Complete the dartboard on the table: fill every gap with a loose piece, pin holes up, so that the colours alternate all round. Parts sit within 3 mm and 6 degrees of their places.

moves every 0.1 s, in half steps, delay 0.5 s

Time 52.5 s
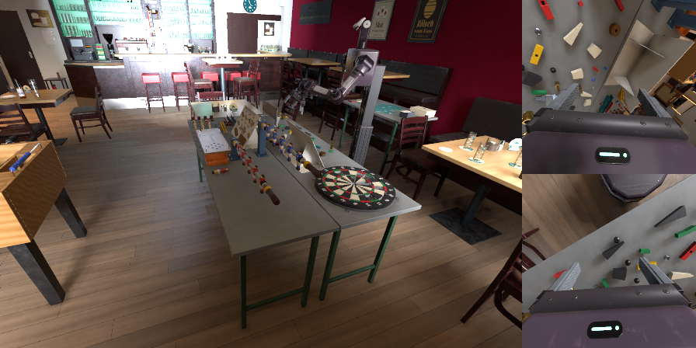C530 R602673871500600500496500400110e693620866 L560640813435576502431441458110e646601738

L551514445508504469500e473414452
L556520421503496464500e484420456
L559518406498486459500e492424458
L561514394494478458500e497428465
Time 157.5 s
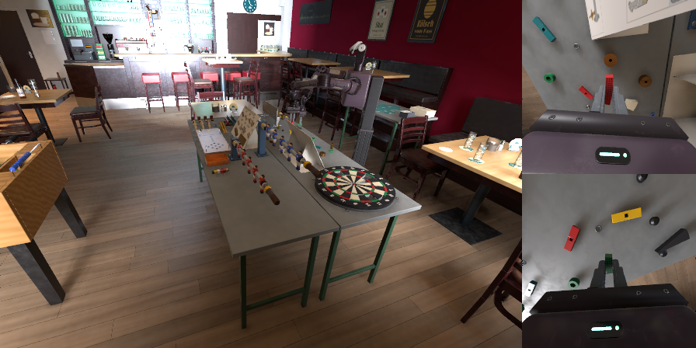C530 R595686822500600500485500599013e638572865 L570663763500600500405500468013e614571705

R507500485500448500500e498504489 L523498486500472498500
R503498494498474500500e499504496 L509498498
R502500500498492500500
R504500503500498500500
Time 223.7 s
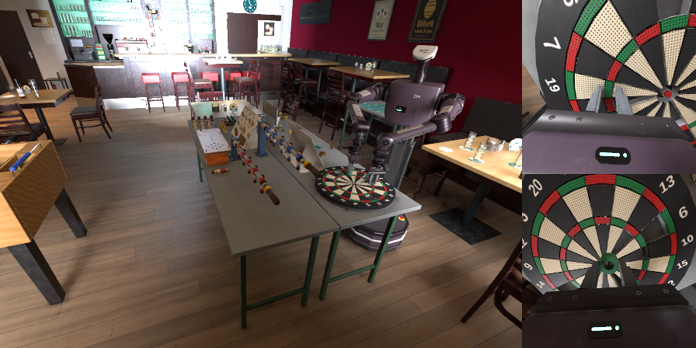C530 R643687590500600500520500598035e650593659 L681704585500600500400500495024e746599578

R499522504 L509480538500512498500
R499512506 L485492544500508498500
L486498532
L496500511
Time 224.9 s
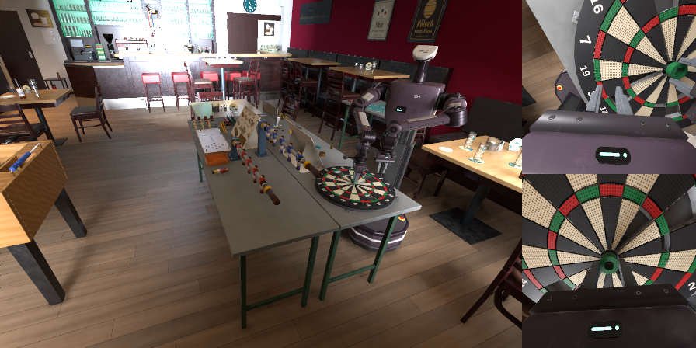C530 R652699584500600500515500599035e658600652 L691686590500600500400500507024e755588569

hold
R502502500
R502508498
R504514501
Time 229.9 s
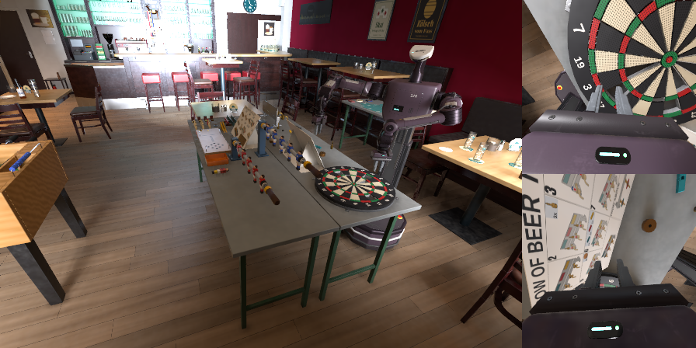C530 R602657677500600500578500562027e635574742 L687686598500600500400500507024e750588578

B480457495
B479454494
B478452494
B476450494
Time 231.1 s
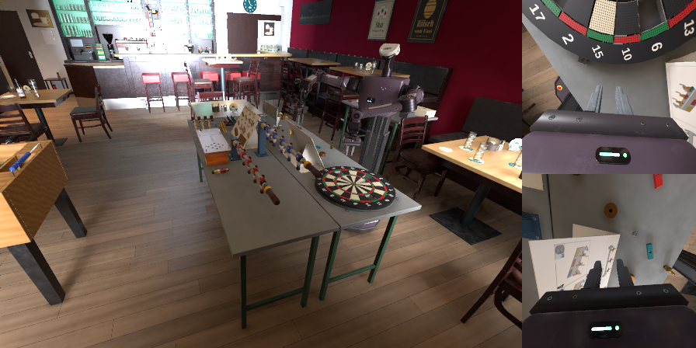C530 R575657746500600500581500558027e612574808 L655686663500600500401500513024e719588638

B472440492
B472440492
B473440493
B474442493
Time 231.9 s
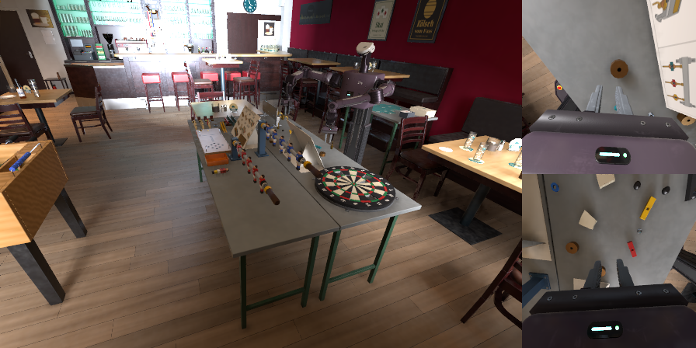C530 R555657804500600500584500555027e594574868 L632686717500600500401500517024e693588693

B477450494
B478453495
B480456495
B481459495
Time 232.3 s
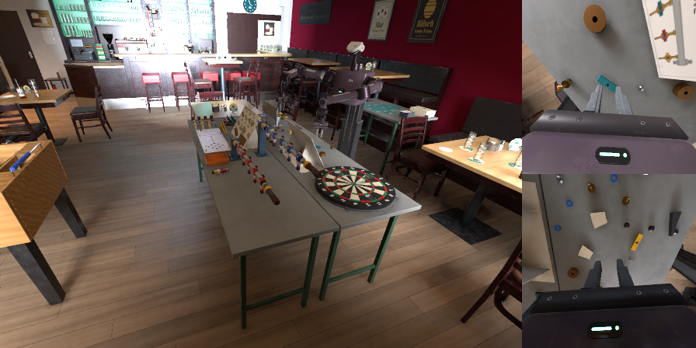C530 R546657833500600500585500553027e586574896 L621686745500600500402500519024e681588719

B483462495
B484466495
B486469496
B487472497
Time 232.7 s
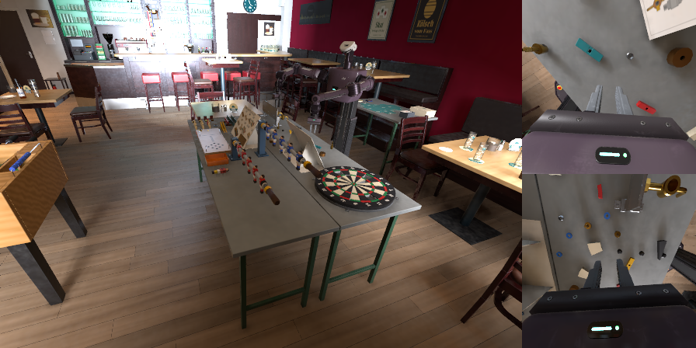C530 R538657862500600500586500551027e580574920 L611686772500600500402500521024e672588742

B489476497
B491481497
B493485498
R505498497500500500500 B495488499
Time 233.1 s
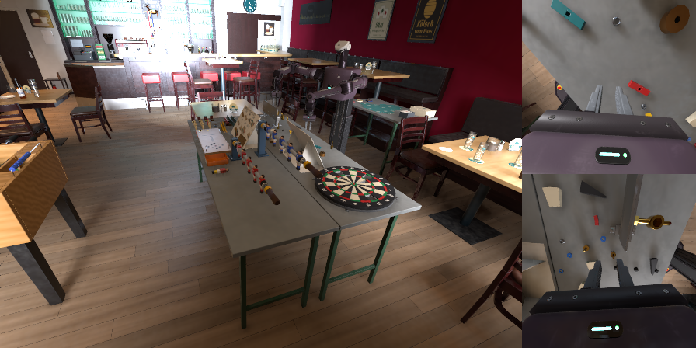C530 R533657880500600500587500550027e576574938 L605686790500600500403500522024e666588759

B497492500
R502498500
hold
hold
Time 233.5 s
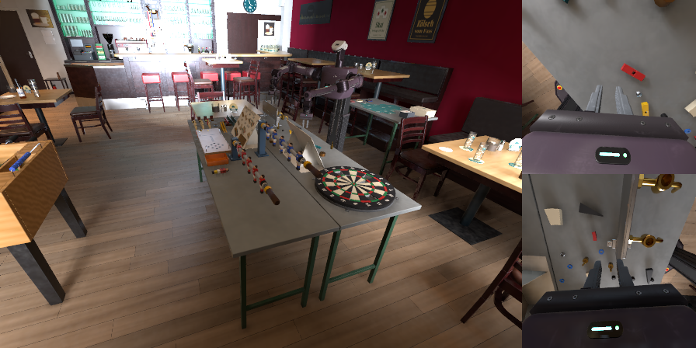C530 R531657890500600500587500549027e574574949 L602686799500600500403500523024e662588768

hold
hold
hold
R482524490
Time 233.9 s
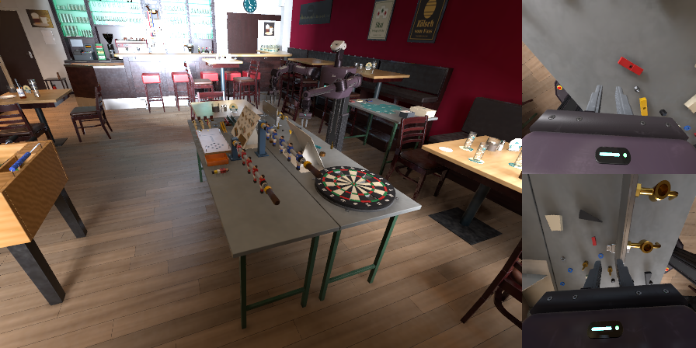C530 R530657893500600500587500549027e573574951 L601686802500600500403500523024e661588770

R458552476
R444574465
R440588464
R461594478
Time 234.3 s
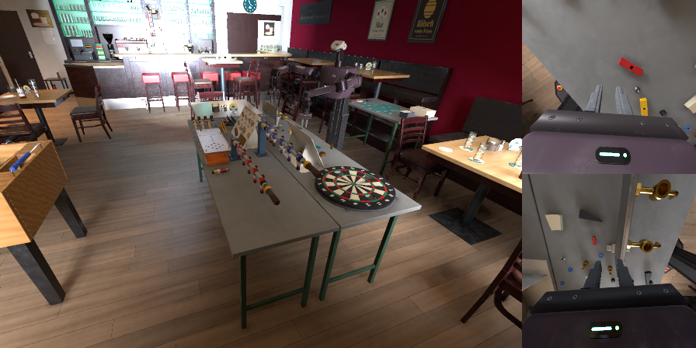C530 R530657893500600500587500549027e573574951 L601686802500600500403500523024e661588770

R487590493e484550466
R502578502e492556480
R506566503e492542480
R504544501e494520478
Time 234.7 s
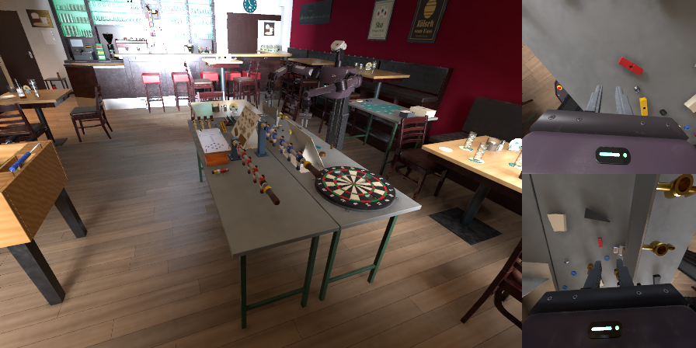C530 R520669887501600500587499549027e566576936 L601686802500600500403500523024e661588771

R502524498e493514482
R502510498
hold
hold
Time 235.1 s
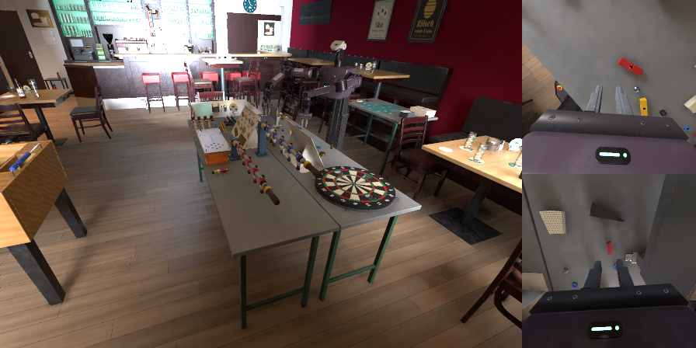C530 R516689886500600500587499549027e564586931 L601686802500600500403500523024e661588770

hold
hold
hold
R503496496
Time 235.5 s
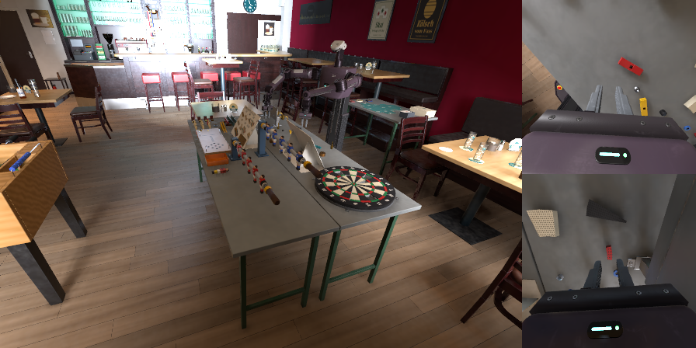C530 R516694886500600500587500549027e564587930 L601686802500600500403500523024e661588770

R503496494
hold
hold
R506524501
R506550503
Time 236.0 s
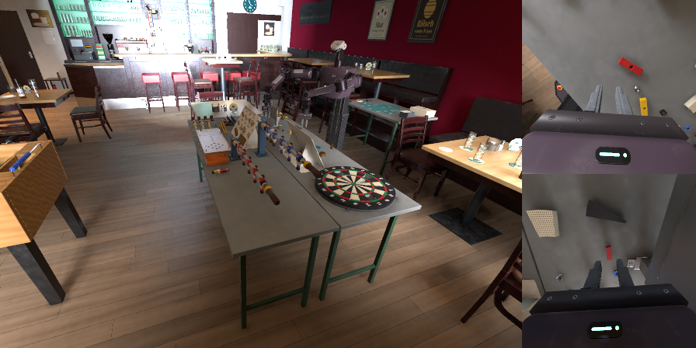C530 R516694886500600500587500549027e564587930 L601686802500600500403500523024e661588771

R506562503
R504558501
R504544501
R502526498
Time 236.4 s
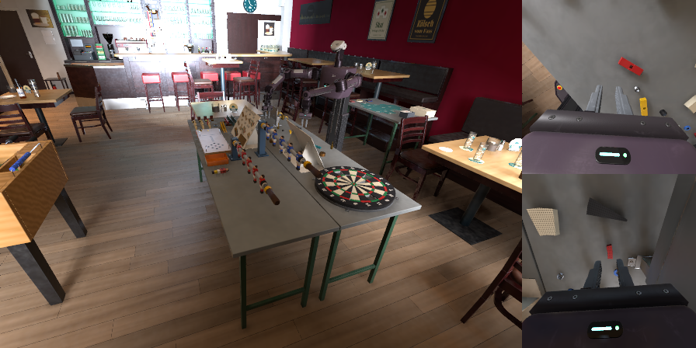C530 R516696885500600500587500549027e564588929 L601686802500600500403500523024e661588770

R502510500
hold
hold
hold
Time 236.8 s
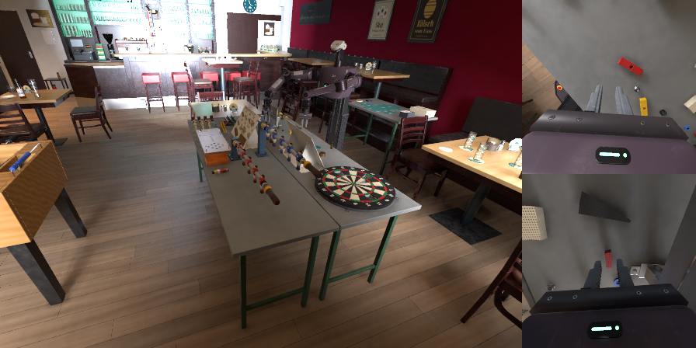C530 R516708885500600500587500549027e564595924 L601686802500600500403500523024e661588770

R504496501500498500473
hold
hold
hold
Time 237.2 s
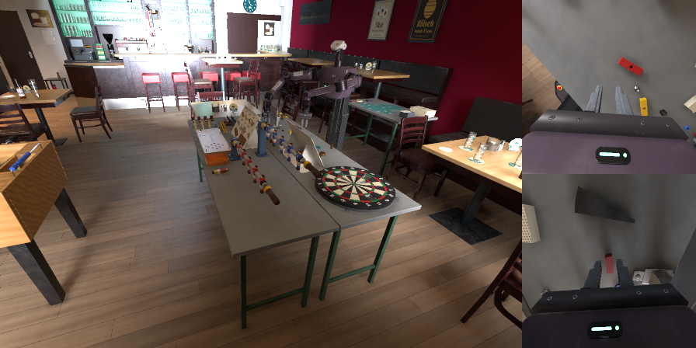C530 R516710885500600500587500549027e564596924 L601686802500600500403500523024e661588770

hold
hold
hold
hold
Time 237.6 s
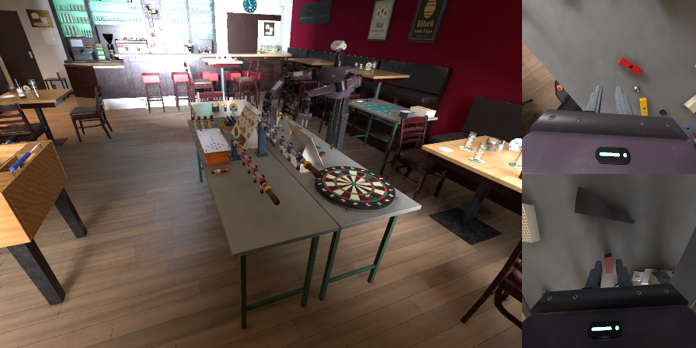C530 R516710885500600500587500550013e564596924 L601686802500600500403500523024e661588771

R504474499 L516498479500504500538
R504448499 L531498455500508500500
R502418498e500460518 L549498426500512500500
R507398495e502450521 L563500406500514500500
R523388478500492500500 L569500397500516502500
R543388455500480500500 L569498397500518502500
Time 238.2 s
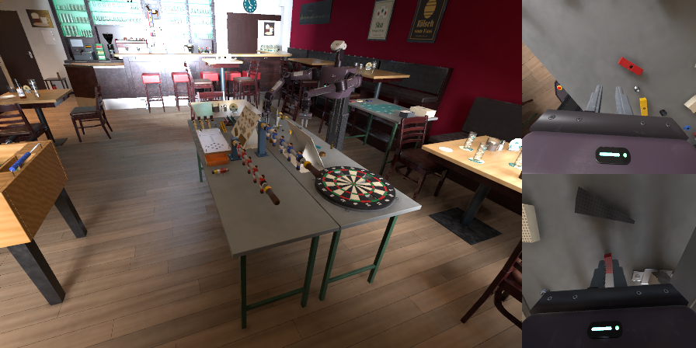C530 R516709885500600500587500550013e564595925 L602686800501600500403501524024e663588769

R562390433500470500500 L569498397500518500500
R576390415500464498500 L567500397500516500500e567488478
R581392406502460498500e496444456 L567500397500516500500e564486484
R583400406502460500500e499432443 L567498395500518500500e557488489
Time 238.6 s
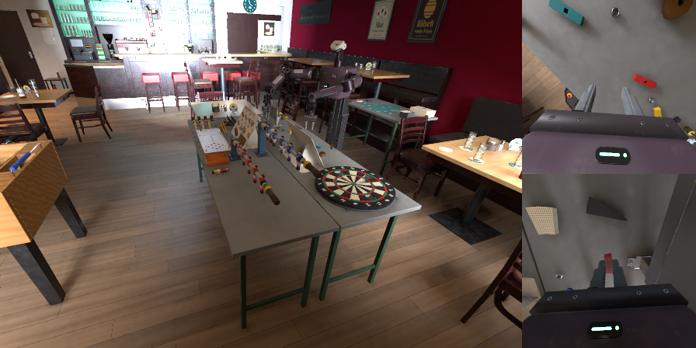C530 R518688883500600500585501552013e565584932 L614686781500600500406500534062e677585760

R581428408500462500500e503436433 L567498395500518500500e549490489
R575462419500464498500e501458431 L566500401500516500500
R551486445500476498500e500480447 L552498422500512500500
R528498471498488500500 L534498450500510500500
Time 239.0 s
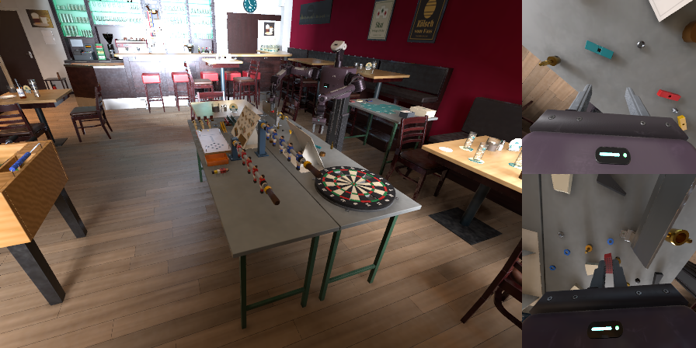C530 R533664866500600500569500572013e565574930 L628686758500600500411500546062e694582754

R510500492498494500500 L517498477
L505496497
R501500504 L501498504498500500500
hold
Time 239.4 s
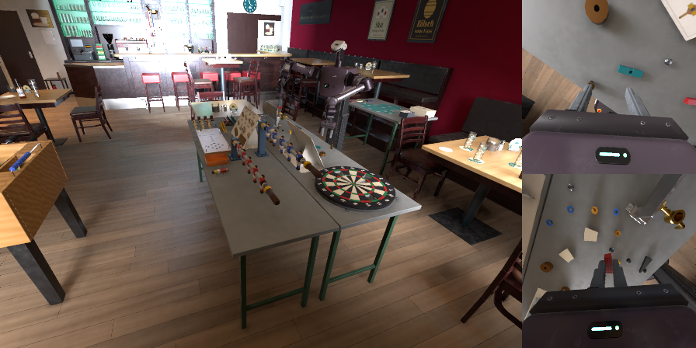C530 R549654848500600501548500588013e565564918 L643687735500600501418499557062e705580753

hold
hold
hold
R499500504
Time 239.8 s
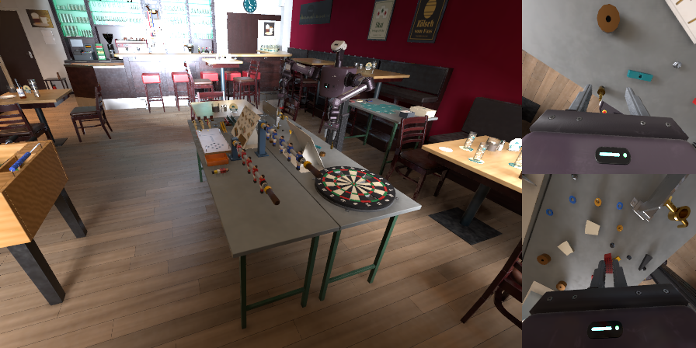C530 R549654847500600500547500588013e565564917 L644686734500600500419500559062e707580752

L499498504
hold
hold
hold
B500501498
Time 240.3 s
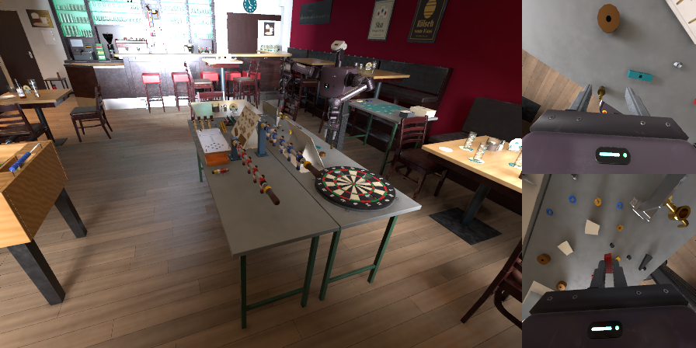C530 R549654847500600500547500588013e565564917 L644687734500600500419500559062e707580752

B500502491
B499504482
B499506472
B499509463
B498511455
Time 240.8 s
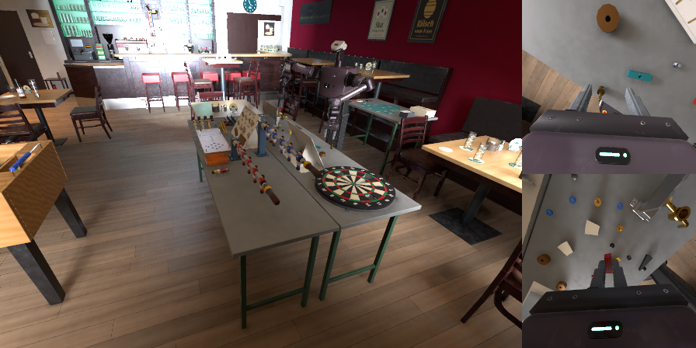C530 R549654847500600500547500588013e566564917 L644687734500600500419500559062e706580752

L502498500 B498513447
B498514441
B498515435
B498516430
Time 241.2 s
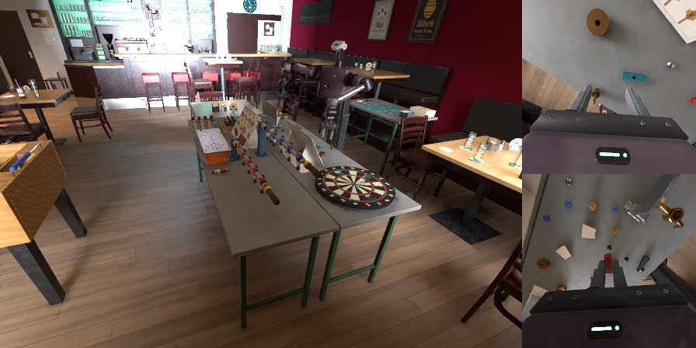C530 R549654857500600500554500584013e571564925 L634687736500600500424500565062e698580749

B498517425
B498518422
B498519421
B498519420
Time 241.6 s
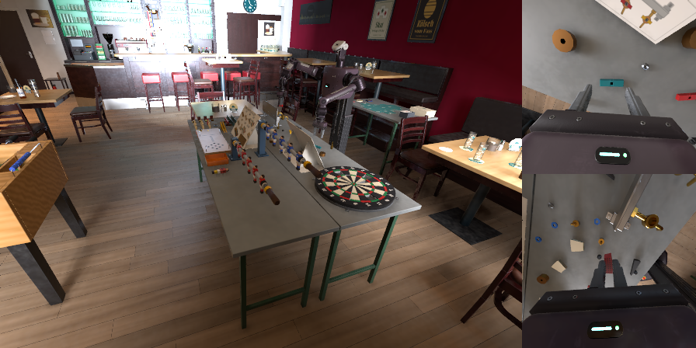C530 R550654875500600500566500575013e585564941 L616687742500600500435500576062e679580746

B498519421
B498518423
B498517426
B498516430
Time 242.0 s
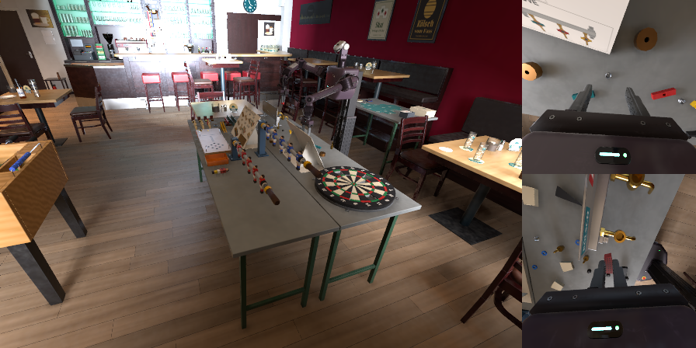C530 R558654901500600500582500558013e607564958 L591687757500600500454500589062e652580746

B498515435
B498514441
B498512448
B499510455
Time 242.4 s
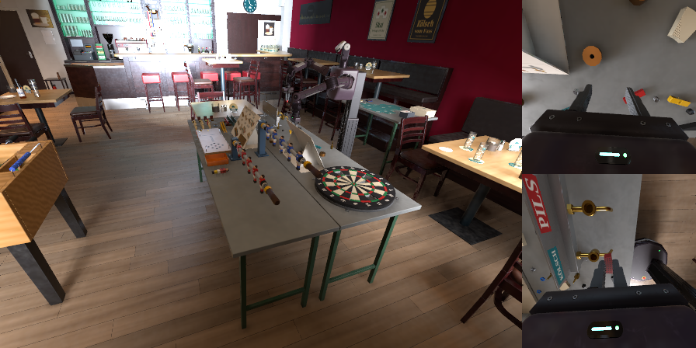C530 R574654928500600500594500534013e633564969 L568687780500600500479500598062e627580752

B499509463
B499507473
B499504482
B500502491
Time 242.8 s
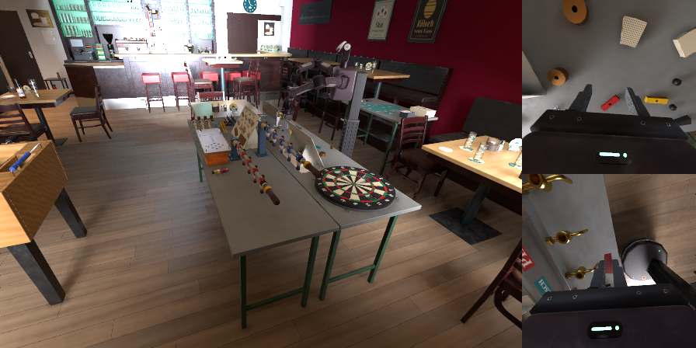C530 R588654942500600500598500518013e655564973 L557687798500600500496500600062e608580761

hold
hold
R479498492500502500500 L480498490
R452498483500506500500 L453498479
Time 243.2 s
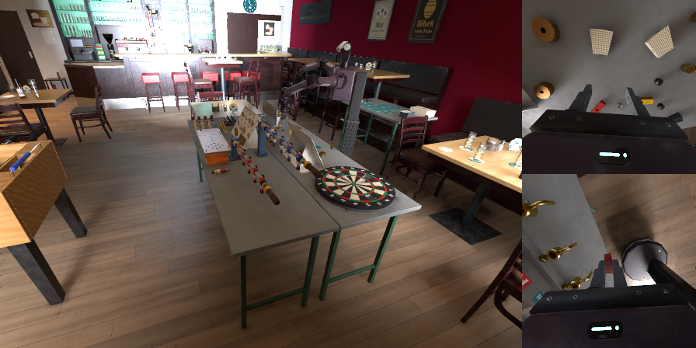C530 R597654950500600500600500507013e665564973 L551687809500600500506500600062e600580767

R420500470500510500500 L427500467e480524541
R401500464500512500500 L414504461
R417498468500510500500 L436520471
R449498480500508502500 L468534486
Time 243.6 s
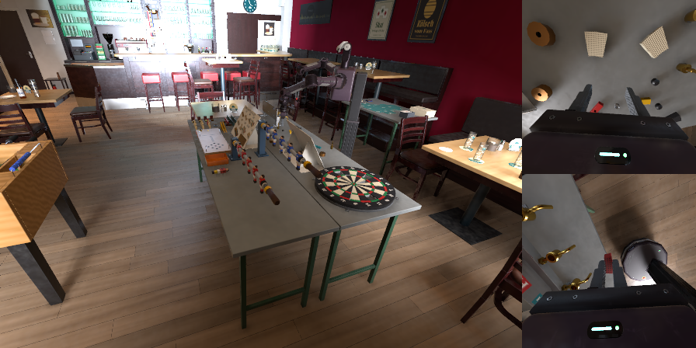C530 R597654950500600500600500506013e664564972 L550687810500600500507500600062e599580767

R481496492 L495530495
L504516501
L506506503
R504500503
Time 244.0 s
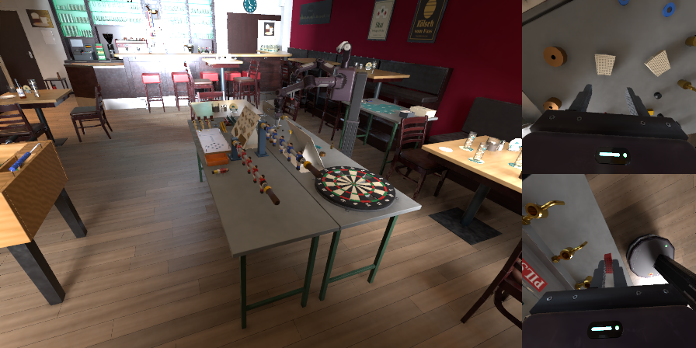C530 R577654943501600500600499498013e648566960 L533689803501600500507500600062e595585776

hold
hold
hold
L504496499
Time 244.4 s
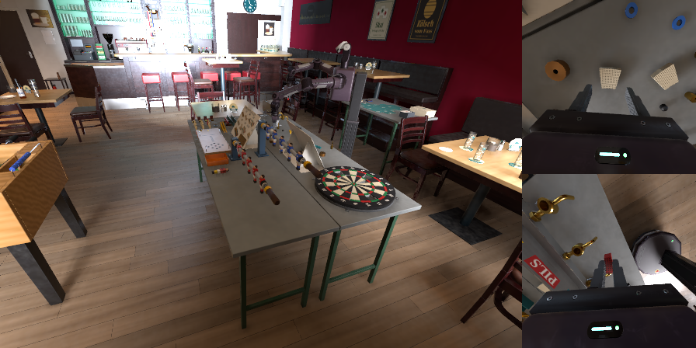C530 R574654942500600500600500496013e646566958 L532694802500600500507500600062e594588778

R506498501 L504494499
R507498503
L504496501
hold
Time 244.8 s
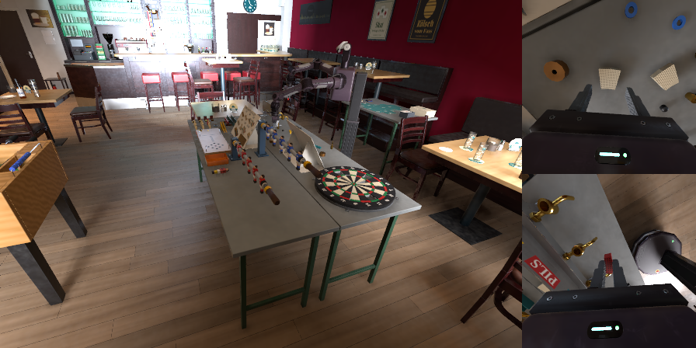C530 R574654942500600500600500496013e645566958 L531694802500600500507500600062e594589778

hold
L504524501500498500500
L506550501
L506564501
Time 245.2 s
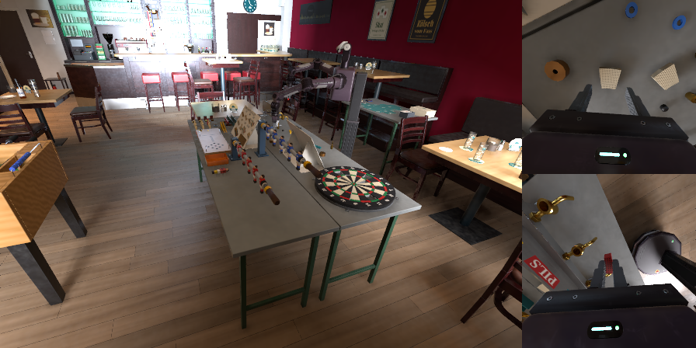C530 R575654943500600500600500496013e646566958 L532694802500600500507500600062e594588778

L502560500
L504544501
L504524501
L504510501
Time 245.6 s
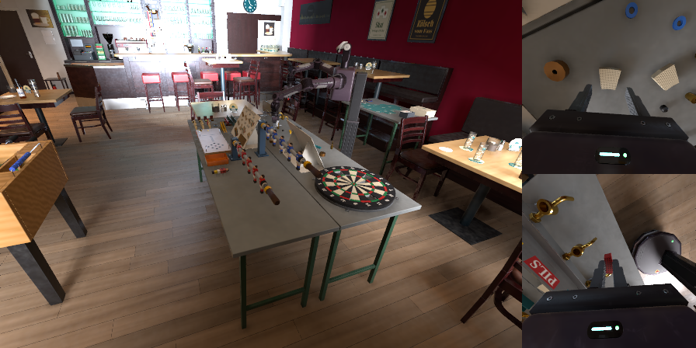C530 R575654943500600500600500496013e646566958 L532698802500600500506500600062e594592780

hold
hold
hold
hold
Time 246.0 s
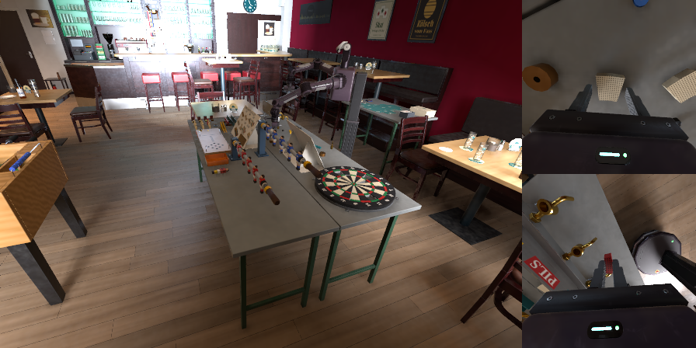C530 R574654943500600500600500496013e646566958 L532710802500600500506500600062e594599784

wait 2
L502498500
hold
L504498501
hold
L504496501500500500460
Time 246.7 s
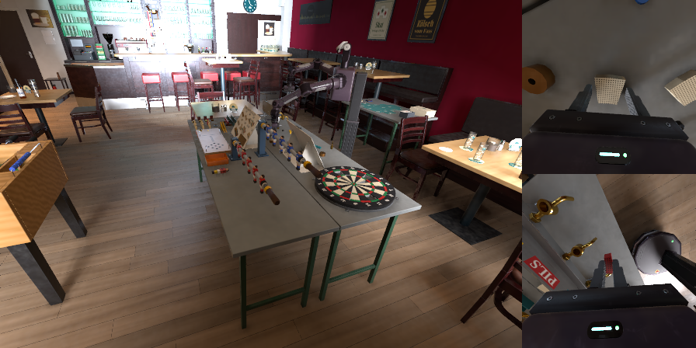C530 R574654943500600500600500496013e646566958 L532710802500600500506500600062e594599785

L504496501500500500460
L504498501500500500460
L504498499
L504498499500500502460
L504498499500500502490
L504498501500500500490
